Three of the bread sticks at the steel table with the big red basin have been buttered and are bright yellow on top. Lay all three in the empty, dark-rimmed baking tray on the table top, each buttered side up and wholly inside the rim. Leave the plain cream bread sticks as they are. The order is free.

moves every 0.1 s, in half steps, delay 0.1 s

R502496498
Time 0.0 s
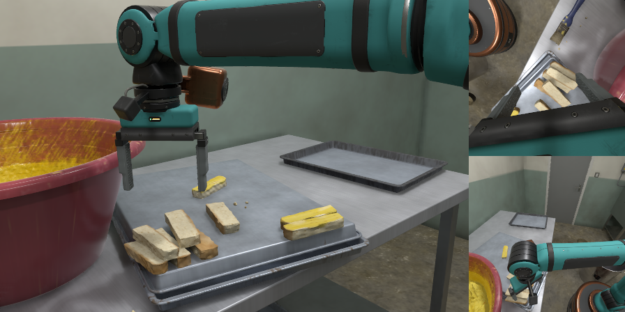C515 R470556408500600500401500512110

R503484496
R502466498
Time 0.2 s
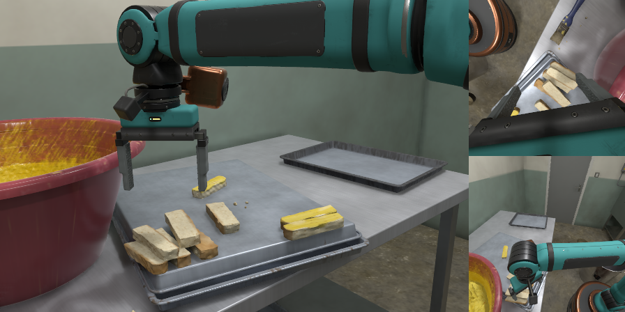C515 R470555408500600500401500512110

R502434500
R501404506500504500500
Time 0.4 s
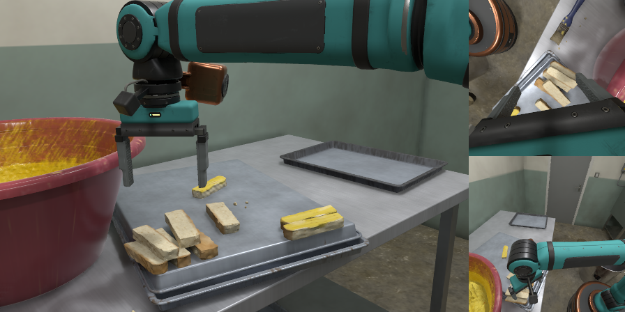C515 R471552408500600500401500512110

R501396531500508500500
R501408569500512500500
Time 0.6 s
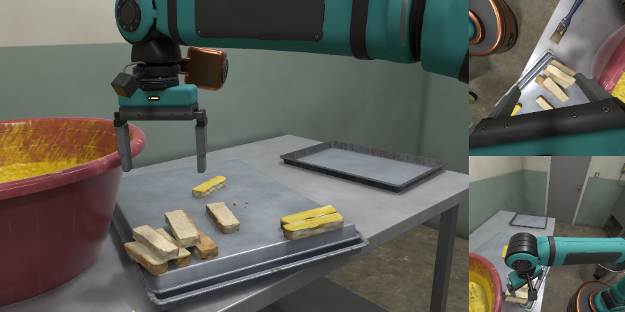C515 R470544409500600500401500514110

R503436606500514500500
R503466632500516500500
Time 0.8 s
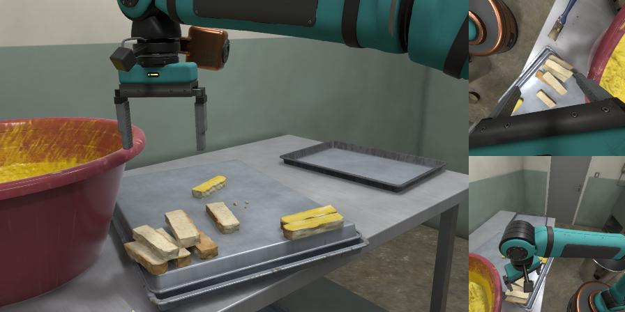C515 R470537416500600500401500517110

R503484644500516500500
R504494649500516500500
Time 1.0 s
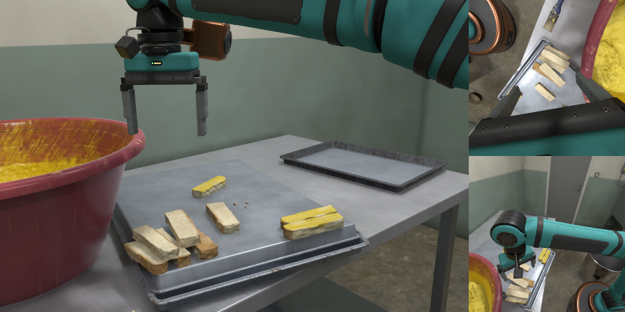C515 R470536427500600500402500521110

R504498651502516500500
R504500651502516500500
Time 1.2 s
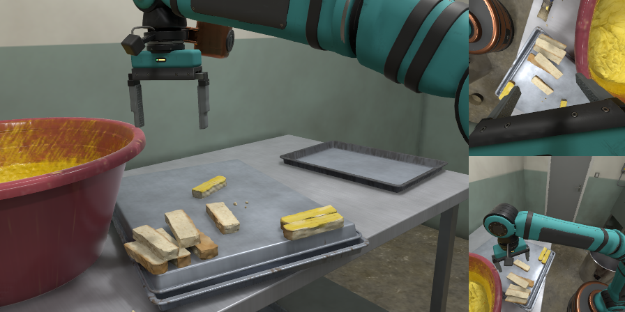C515 R471536439500600499403500525110

R504508649502516500500
R502520646500516500500
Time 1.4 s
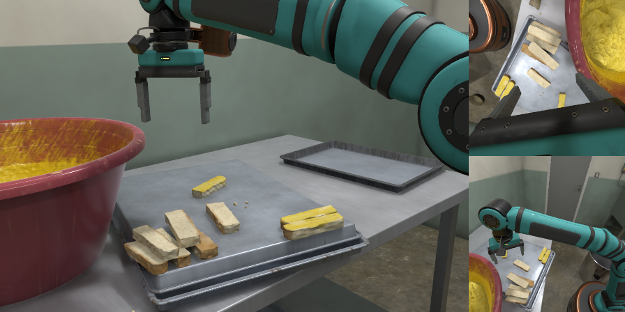C515 R471536451500600500404500529110

R503538642500518500500
R502556634500518500500
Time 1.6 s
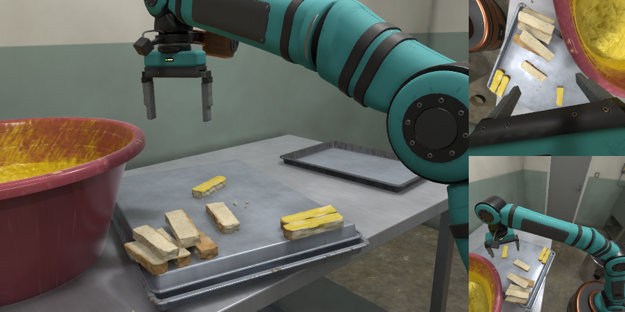C515 R471538462500600499406500534110

R504576624502518500500
R504592612502516500500
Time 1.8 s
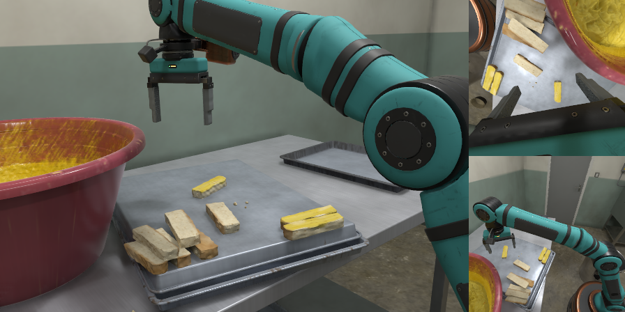C515 R471544472500600499408500538110

R504602602502516500500
R503604594500514500500
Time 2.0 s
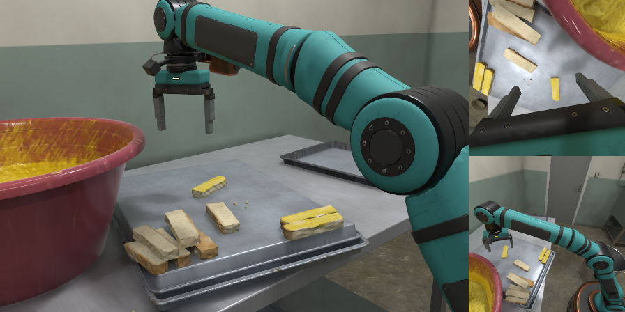C515 R471551481500600500409500542110

R501592579500512500500
R502570559
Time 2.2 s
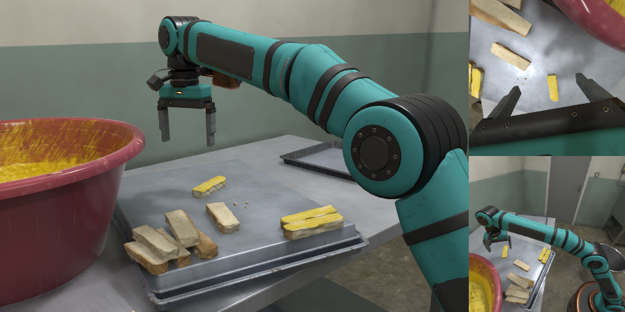C515 R471560488500600499411500545110

R504546539
R503524521
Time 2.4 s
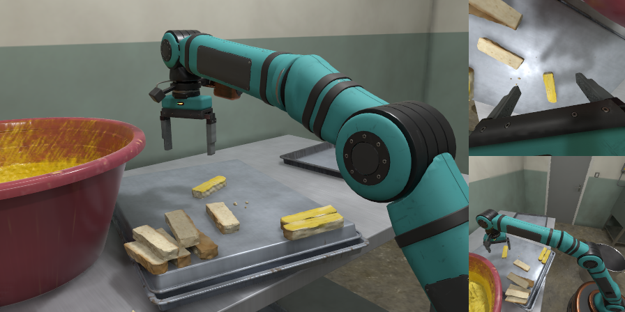C515 R471564492500600499412500547110

R502512511
hold
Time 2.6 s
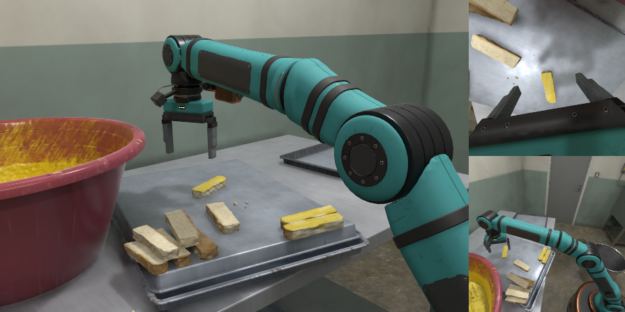C515 R471566493500600499412500547110

hold
hold
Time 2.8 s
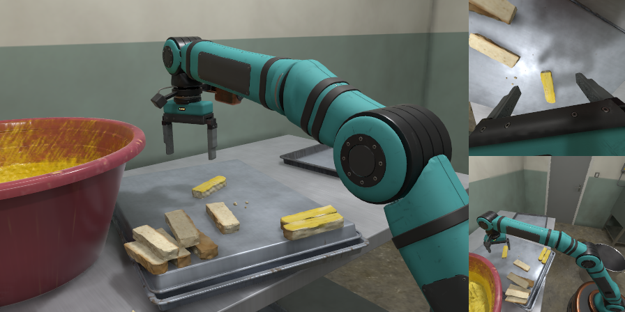C515 R471566493500600500412500547110

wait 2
R501496496
R501492494
R503492494
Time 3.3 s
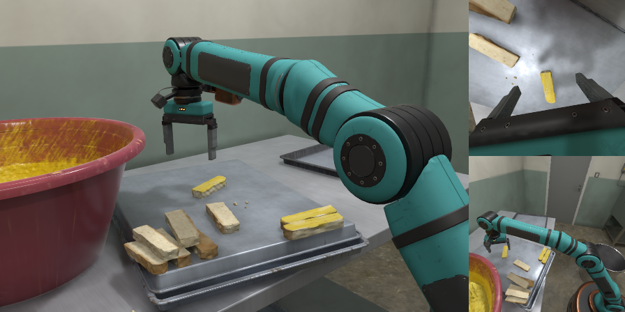C515 R471566493500600500412500547110

hold
hold
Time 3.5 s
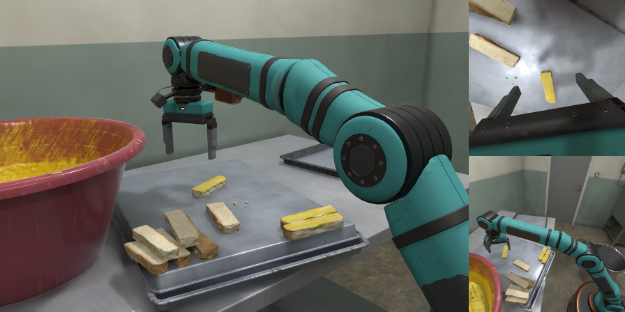C515 R471566493500600500412500547110

hold
R509508508502500500460
R515520517502500500460
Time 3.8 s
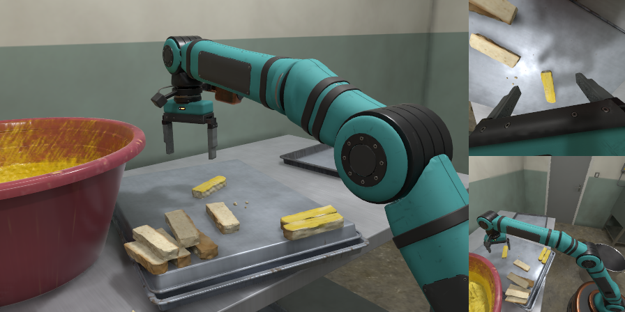C515 R471566493500600500412500547110

R529540533500502500460
R539556547500504500466
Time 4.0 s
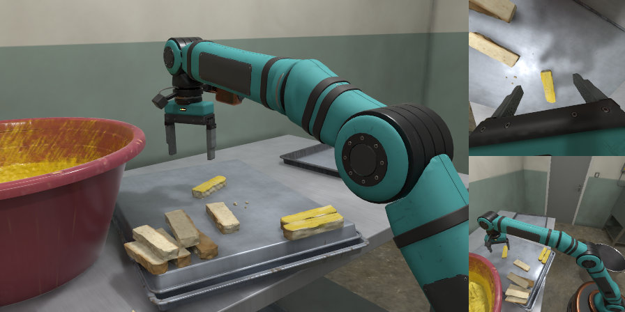C515 R473568494500600500412500547078

R549572559
R551584561500504500500
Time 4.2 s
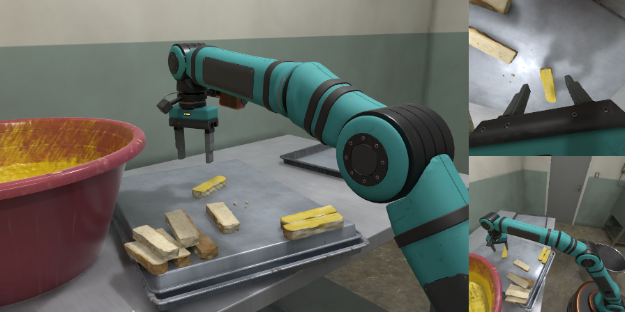C515 R476572498500600500412500548070

R541586549500504500500
R529584533
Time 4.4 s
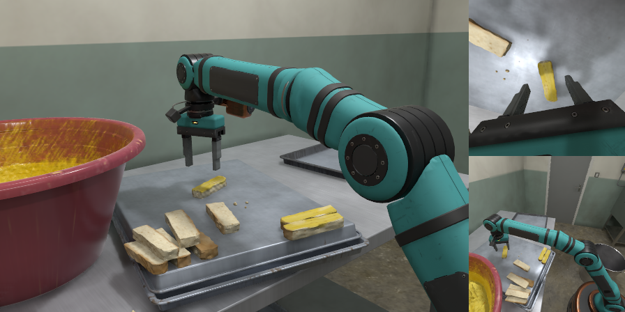C515 R479579503500600499413500549070

R517570517
R509556508
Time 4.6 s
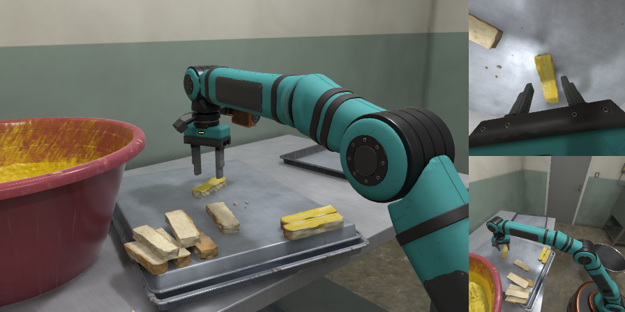C515 R481586506500600499413500550055

R506534501
hold
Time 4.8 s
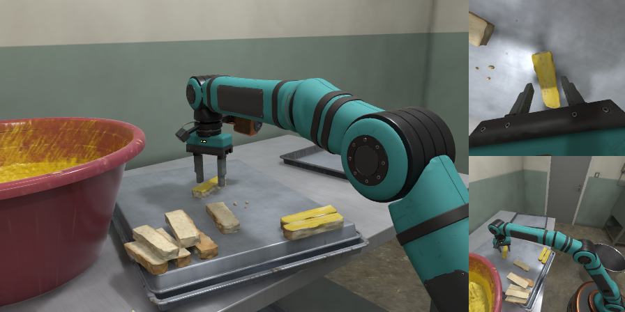C515 R482591507500600499413500550055

hold
hold
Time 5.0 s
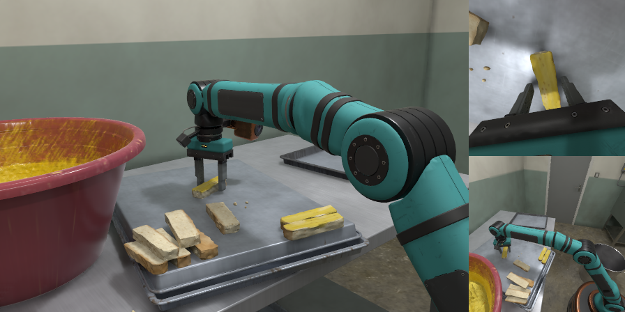C515 R482592507500600499413500550055

hold
R500496498502500500473
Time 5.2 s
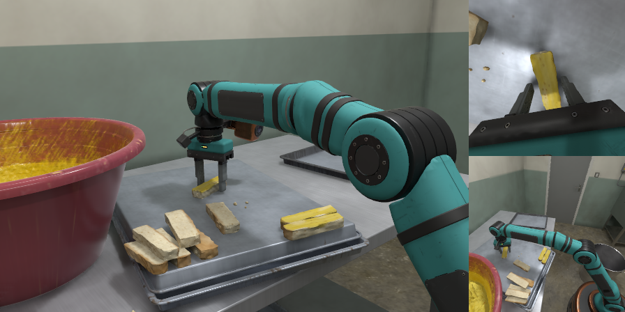C515 R482592507500600500413500550055

hold
hold
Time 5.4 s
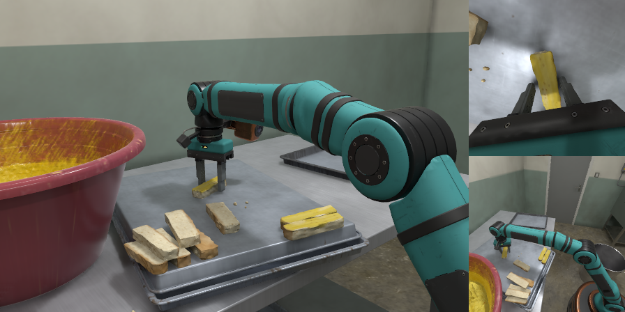C515 R482592507500600500413500550028

R502496498500500500497
hold
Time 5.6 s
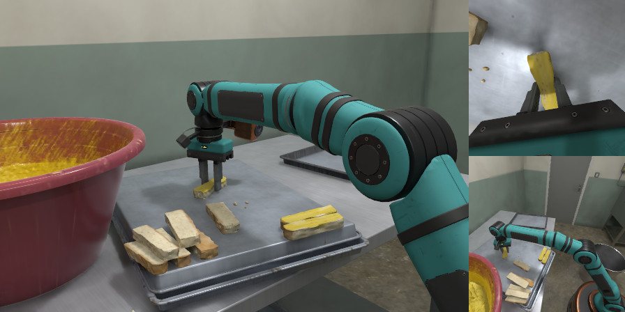C515 R482592507500600500413500550026

hold
R502494498
R500476498
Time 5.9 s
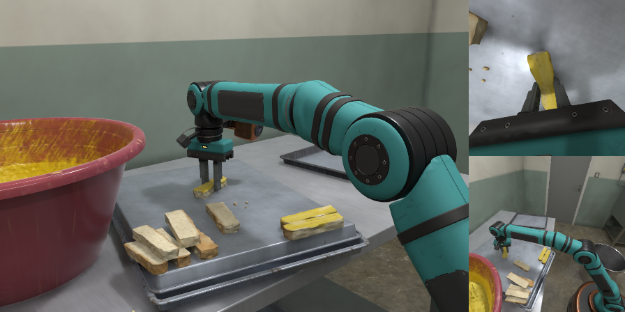C515 R482592507500600500413500550026

R500456498
R500436498
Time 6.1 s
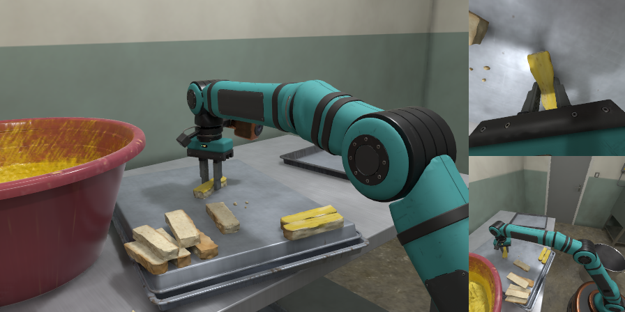C515 R482590507500600500413500550026

R503428496
R503442496
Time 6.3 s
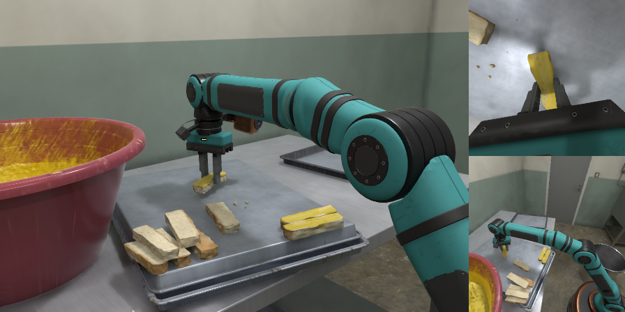C515 R482585507500600500413500550026

hold
hold
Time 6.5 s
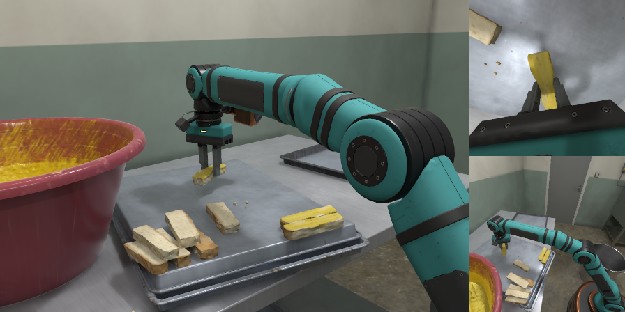C515 R482581507500600500413500550026

hold
hold
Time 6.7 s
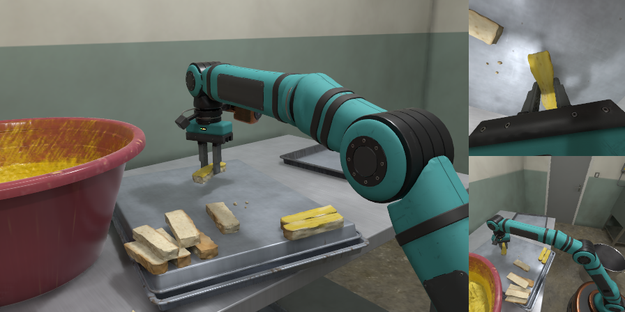C515 R482581507500600500413500550026

hold
R521496508
R544496517500496500500
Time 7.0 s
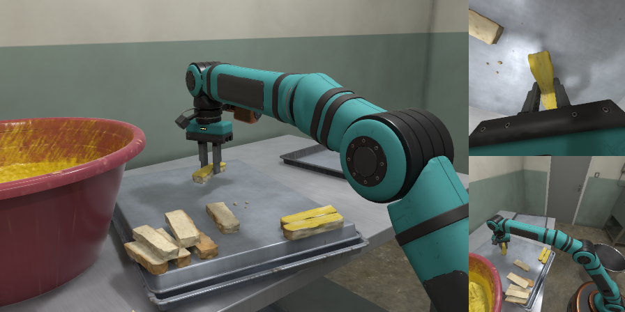C515 R482581507500600500413500550026

R578496531500486500500
R606496544500476500500
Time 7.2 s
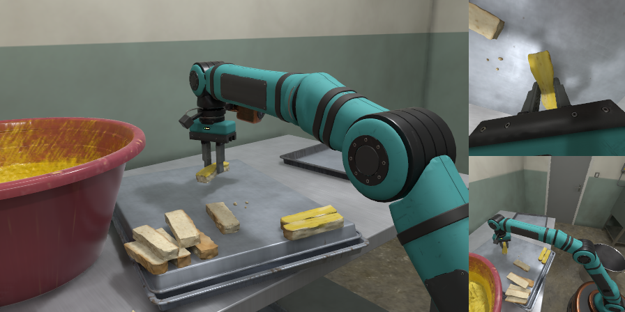C515 R487581509500600500412500548026

R627496551500466500500
R641498557502462500500
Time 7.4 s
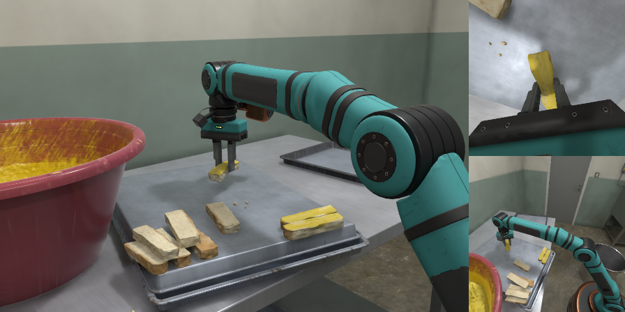C515 R496581513500600500409500541026

R644498558502458500500
R646498558502458500500
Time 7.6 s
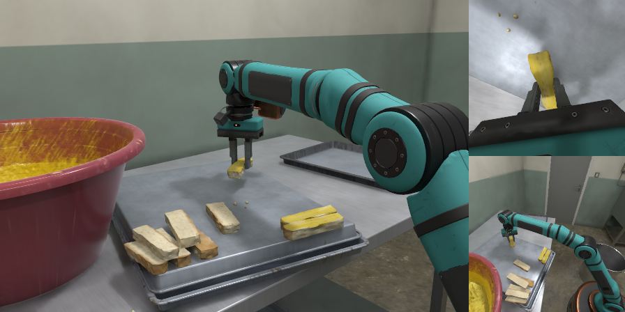C515 R507581518500600500405500530026

R646498560500458500500
R646498560500458500500
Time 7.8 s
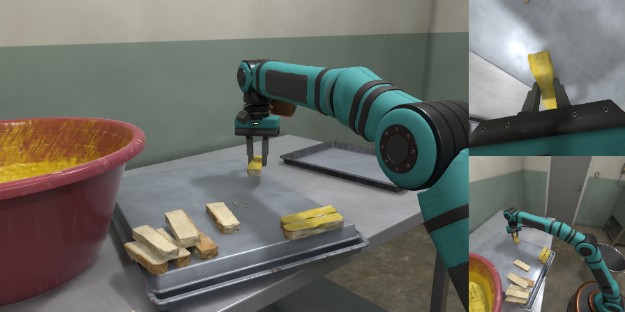C515 R518581522500600500402500519026

R646498560500458500500
R646496560502458500500
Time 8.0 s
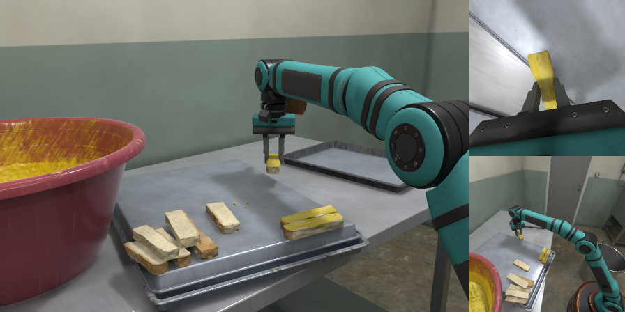C515 R530581527500600499400500508026

R646496558502458500500
R646498558502458498500
